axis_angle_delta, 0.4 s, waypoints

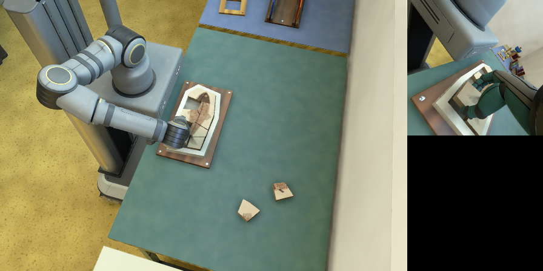R 259 -126 64, 1 0 -100, -18 98 0, 44, tips 13 12 104, 20 68 105, 5 70 105. Base. Camera 483 -627 1025, -13 47 -87, 96 27 0

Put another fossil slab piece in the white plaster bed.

position: 0.0 0.0 -0.2; rotation: 0.22 0.86 0.46 0.2; gripper: 3.0; thumb: 0.1 1.9 -0.4; index: -0.1 -1.0 -0.1; middle: 0.0 -1.0 -0.2
base: 0.0 0.0 0.0
